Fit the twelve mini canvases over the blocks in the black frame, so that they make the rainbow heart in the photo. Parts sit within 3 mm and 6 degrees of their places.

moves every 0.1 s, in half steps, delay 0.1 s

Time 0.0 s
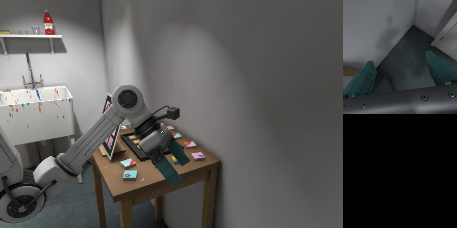C519 R508583376561577482478495403094e411589360

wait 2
R500498500
R502496499502502499500
R503494501502504496500
R504492499504504495500
R506490501506504494500
R507486500504506492500
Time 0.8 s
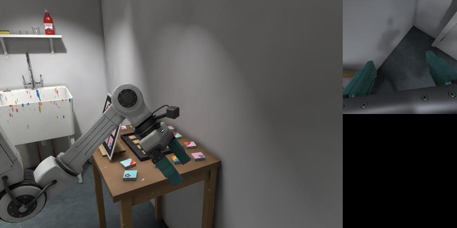C519 R508582376563576482475498403094e412588360

R509482499506508491500
R509480499508508490500e506500494
R511480498510508489500e506500491
R511478498511510488500e506500494
R512474500510510486500e505500497
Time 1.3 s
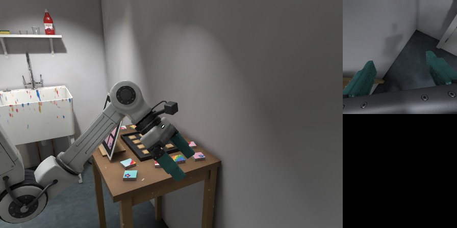C519 R511577376568572483468507405094e413588359

R512472500512510485500e507498496
R513470498513512484500e507498496
R513466498515512483500e507498496
R513464498517512482500e508498495
R515462497518514481500e509500492
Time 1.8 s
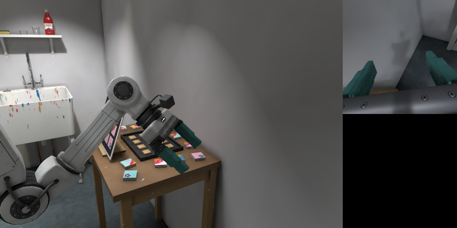C519 R514569376576563483461523411094e415588358

R515460497518514481500e509500492
R512460497519512478500e506500491
R511458495521512477500e505500490
R509456496522512479500e507500488
R509452496523512477500e508498487
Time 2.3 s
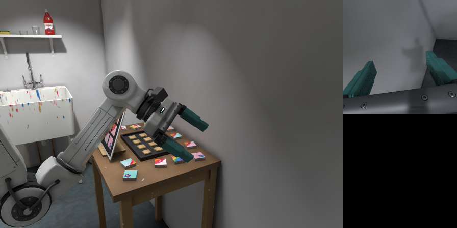C519 R518559375585551484457546422094e417588355

R508452495525512476500e507498486
R507452496527510475500e506500484
R505450497527510475500e506500484
R504450495527510475500e506500484
R504452495528506474500e507498481
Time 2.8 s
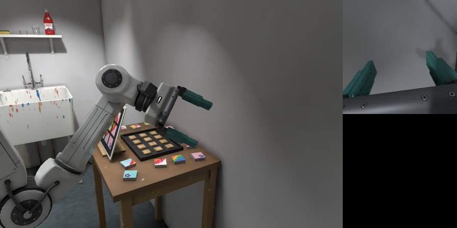C519 R520546374592535485463572441094e419587351

R506456498529502479500e511498476
R509460499528500484500e521494470
R516466502524494489500e532488462
R520476501519490497500e539484450
R523488502513486506500e546478439
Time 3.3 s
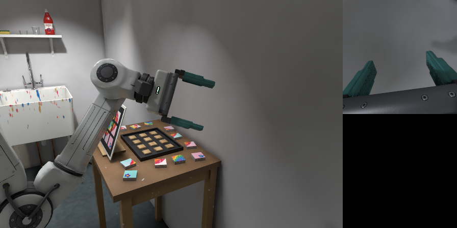C519 R522536374597524493476588460094e426585342

R521502499509484513500e547472429
R516516495507484517500e541470420
R510528486503484522500e533464412
R503542479496486527500e525458403
R490558478495488532500e519452397
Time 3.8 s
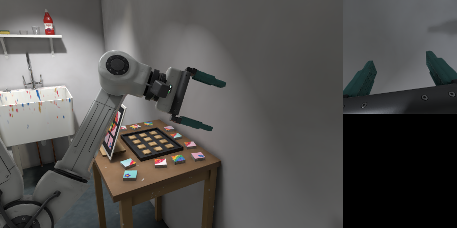C519 R527539372593537507468587462094e435577321

R474576505502488539500e523446404
R455580556512486544500e539440429
R439572612519484543500e562438464
R426564649520480537500e581434492
R417560657513474530500e589428509
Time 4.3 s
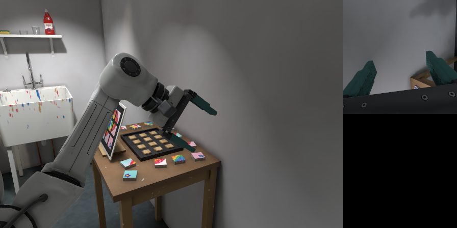C519 R516558386573565522445574462094e448561306

R413560645504468524500e592420516
R415562622497466521500e588414521
R422564596495466518500e580410524
R438560569494466513500e569406517
R468556538497468509500e552406502
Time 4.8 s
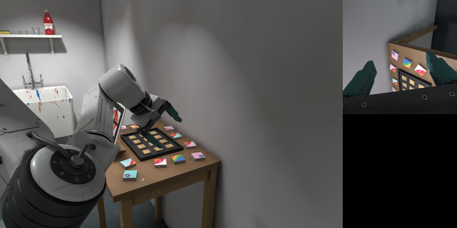C519 R495575417550578538443563447094e469539311

R501546509502470503500e531410477
R526532485506472498500e514416462
R539524468507474496500e501422451
R540518455507474496500e493426449
R535516444505474497500e487430451
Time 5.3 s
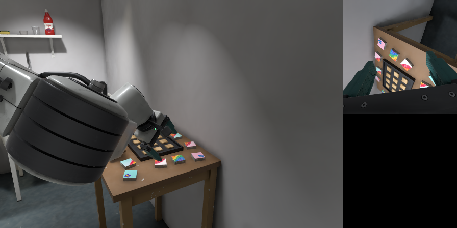C519 R498586415539577550457563435094e473518302

R530510437505474497500e484428453
R523500440507476496500e484430460
R510476457513474494500e483436466
R491450489520470494500e486446475
R470436520523470495500e490460485
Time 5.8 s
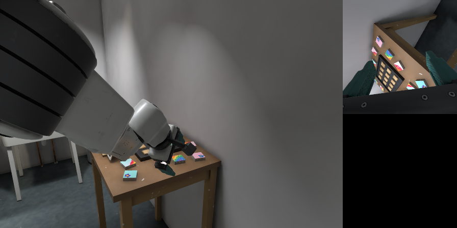C519 R504584402529571564476570433094e468500291

R452436536521470496500e495476492
R441440538517470496500e497486495
R436452530512470497500
R434462519508470497500
R433476508502470499500e499484496
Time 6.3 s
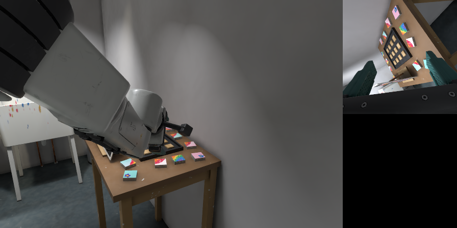C519 R490570409512560579496580440094e467495290

R436486497497472499500e498484497
R439498487490472499500e498488501
R445506478487474499500e496490498
R453516471484478498500e496490498
R459522467482480498500e498488497
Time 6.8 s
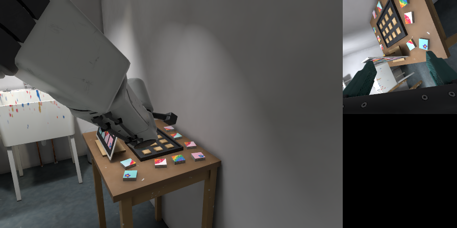C519 R474568406493565576512576436094e466491289

R468524461478482495500e498488497
R479528457476484492500e498490501
R487532451476488492500e497490499
R496532450475490490500e498488497
R505530449475494488500e497488499
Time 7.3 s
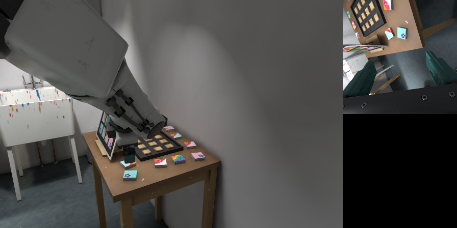C519 R468576395488579560526561425094e465489288

R512530449475496488500e498488497
R516528449475498488500e499490503
R524524449476500485500e499488503
R528520451477500484500e498488501
R530518451478502485500e499490503
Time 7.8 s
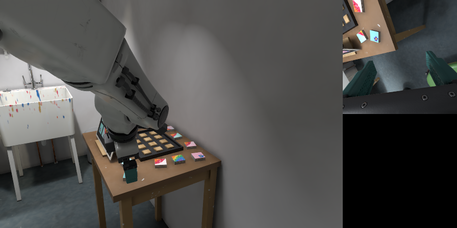C519 R472583382498591541534539414094e465486288

R534516454480504484500e499492503
R536510457482504483500e498492501
R537506461485504484500e498492501
R536504464485506484500e499492498
R535504465486506485500
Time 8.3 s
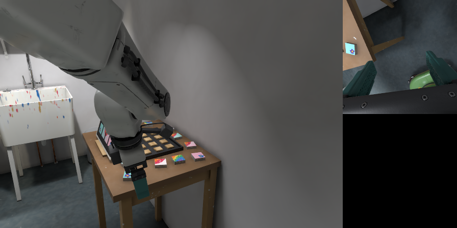C519 R482586370512596525535519408094e464484287

R532502469487506484500
R532500472490506485500
R528496477491504487500
R527496480492504488500
R522496483493504490500
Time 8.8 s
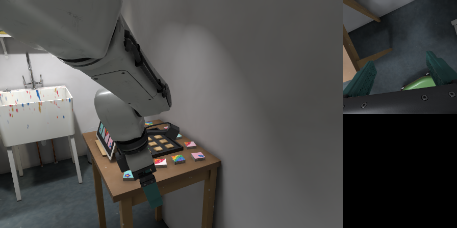C519 R490586363526595515532506406094e464482288

R519496485495504492500
R514496488496504493500
R512498492497502495500
R508498495
hold
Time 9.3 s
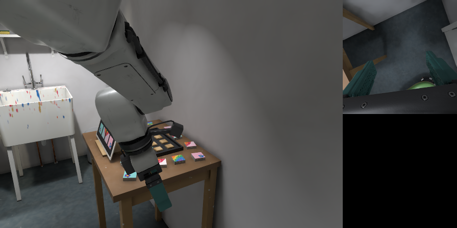C519 R494586360532594510530500405094e464481288

hold
hold
R500504500
R500514500e499520498
R500530500e499536498
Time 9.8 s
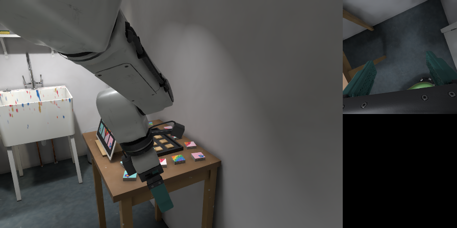C519 R495587359532594510530500405094e464483288

R498544501e499546498
R499548498e500548500
R499546498e500546500
R500532500e498534501
R500516500
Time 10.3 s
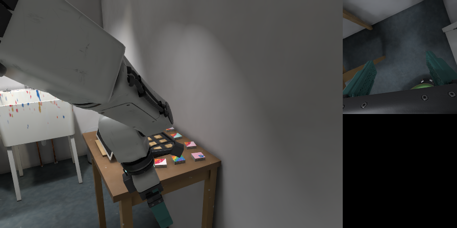C519 R495599359532594510530500405094e464495287

R500502500
hold
hold
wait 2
B501501501
B505502502
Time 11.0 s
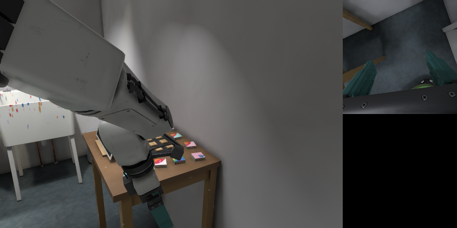C519 R495599360532594510530500405094e463495288

B510505505
B516508508
B521511511
B526513513
B530515515
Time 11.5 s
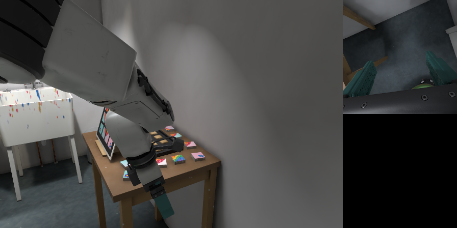C519 R495599373532594511533500405094e467495302

B533517517
B536519519
B538520520
B540521521
B540521521
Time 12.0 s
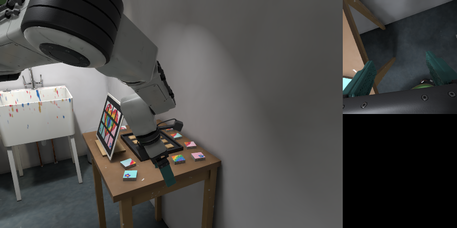C519 R496599405531594513539500408094e473495334

B539521520
B538520519
B536518519
B534517518
B530516515
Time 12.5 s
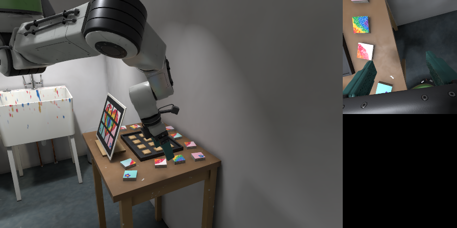C519 R494599439530594516546500411094e476495366

B526513513
B521511511
B516508508
B510505505
B504502503
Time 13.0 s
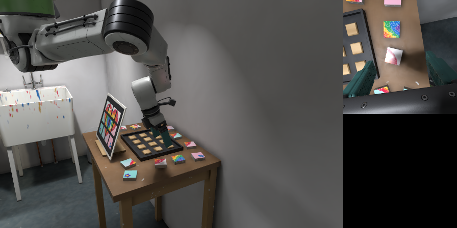C519 R491599459529594517550500413094e477495382

hold
hold
hold
hold
E487500
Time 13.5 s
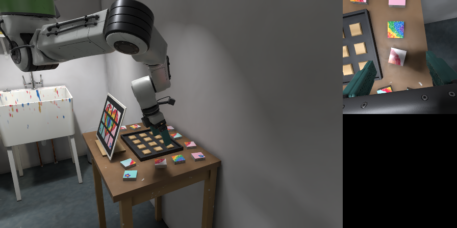C519 R491599460529594517550500413094e477495383

E461500
E427500
E395500
E374500
E368499
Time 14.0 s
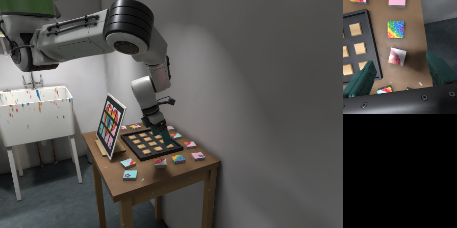C519 R491599460529594517550500413094e477495383

E377499
E400500
E434500
hold
hold
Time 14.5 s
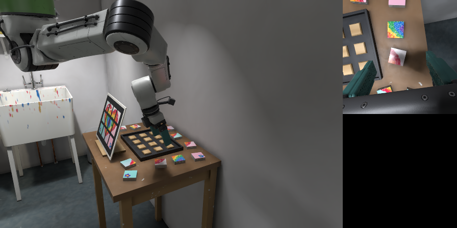C519 R491599460529594517550500413094e477495383

hold
hold
hold
hold
R496530505500516500470
R493560508500532500500
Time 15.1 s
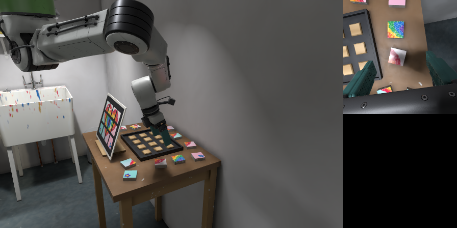C519 R491601460530594516546500411094e477498383

R492576512500540500500
R493574510501540498500
R493570510501536498500
R493560508498532499500
R496536505498520499500
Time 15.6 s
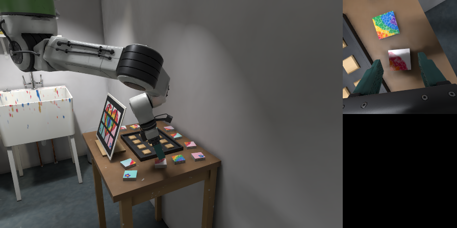C519 R489620463533594505514500401064e481521390

R499512502
hold
hold
hold
R499518502e502508507
R499534502e500522506
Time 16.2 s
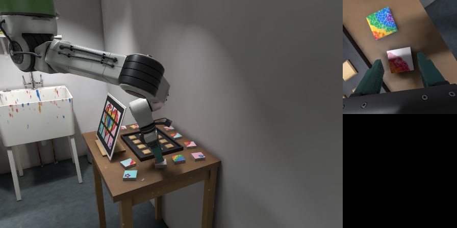C519 R489623463534594504511500401064e481524391

R499536502e500522506
R498526499
R498514499
R500506500
R500500500
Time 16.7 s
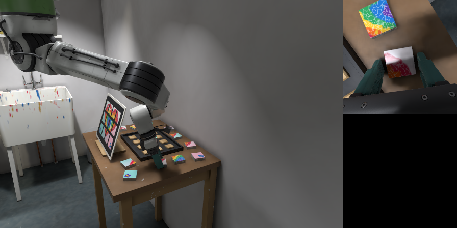C519 R489629463534594504511500401064e481528393

hold
hold
hold
R500500500502500501477
hold
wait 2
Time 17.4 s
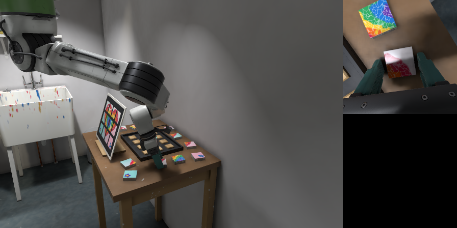C519 R489629463534594504511501401064e481528392

hold
hold
hold
hold
R500494500500500500490
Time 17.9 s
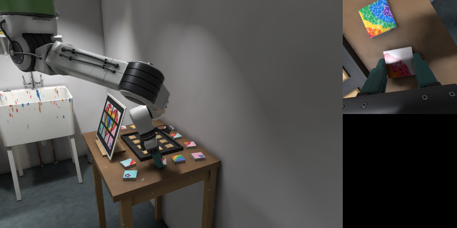C519 R489629463534594504511501401049e481528392

R500472500
R502448507500498500500
R515446540499486502500
R526458579499474504500
R530472601499468502500
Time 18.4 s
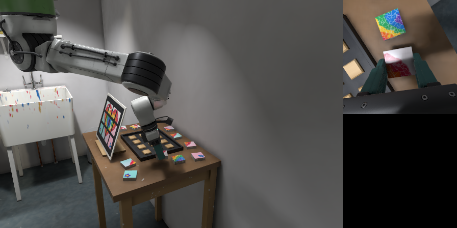C519 R492619472532595507521500402049e484521397

R527480606502468501500
R521494602502468499500e518496579
R519508596501470496500
R515516582501476496500
R510516564502482499500
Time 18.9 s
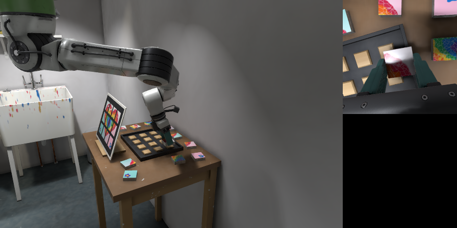C519 R497618497530594516546500411049e488521417

R504510537502488499500
R502502513
hold
hold
hold
R499514498498500501500
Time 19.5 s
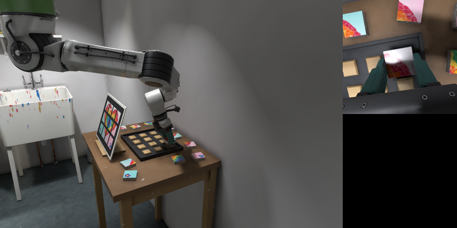C519 R498620502530594518551501414049e488522420

R499526498
R499528498
R501524498
R500518500
R500514500
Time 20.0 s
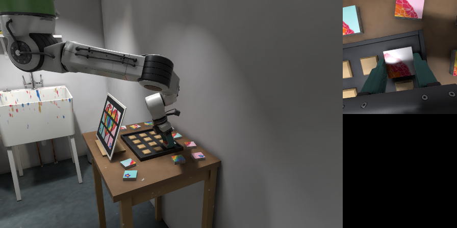C519 R498626502529594517551500414049e488526422

hold
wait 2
R500500500500500500510
R500500500500500500503
R500486500
R500460500
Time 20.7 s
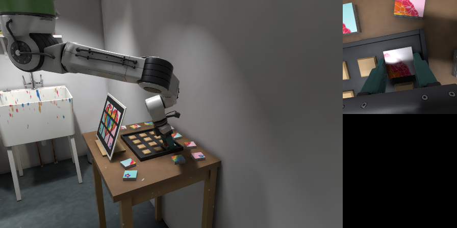C519 R498627501529594517551500414049e488526421

R522442504501508496500
R561444512503520490500
R588464518506528487512
R599488519506530487500
R585514517504526487500
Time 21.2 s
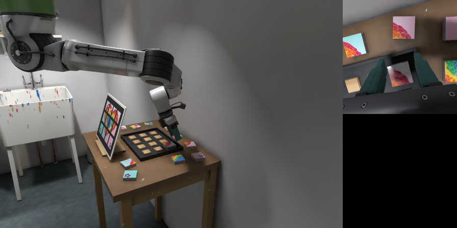C519 R511616504538591515537500407052e489522424

R561536512503522489500
R536536507502514492500
R516520501
R502504501501502498500
hold
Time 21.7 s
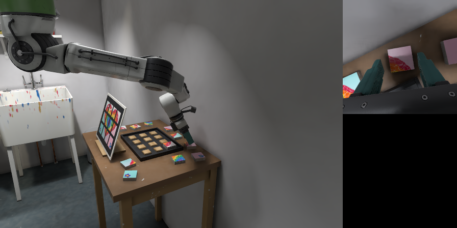C519 R523622507545589511524500403064e488528429

hold
hold
hold
R502516499
R502532499
R501534498
